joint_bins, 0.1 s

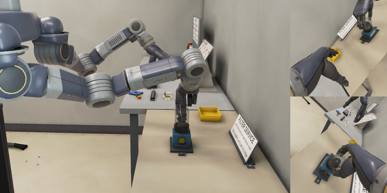R joints -45 74 56 53 -17 -100 -79, 546 110 119, -1 1 -100, 1 100 1, 54, tips 14 12 124, 24 82 126, 6 82 125, -10 41 58, -22 41 52. L joints 74 71 -54 90 80 -89 -18, 487 391 194, 0 0 -100, -91 42 0, 96, tips 15 12 123, 21 -106 124, 4 -106 125, -13 -107 122, -28 -104 102. Torso joints 576. Base. Camera 401 -905 491, 2 96 -28, 100 -2 -1

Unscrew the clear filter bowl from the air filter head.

113 121 128 149 118 144 164 149 128 128 128 128 128 128 128 128 128 128 127 130 128 128 129 128 128 128 128 128 128 128 255 128 128 128 128 128 128 128 128 128 128 128 128 128 128 128 128 128 128 128
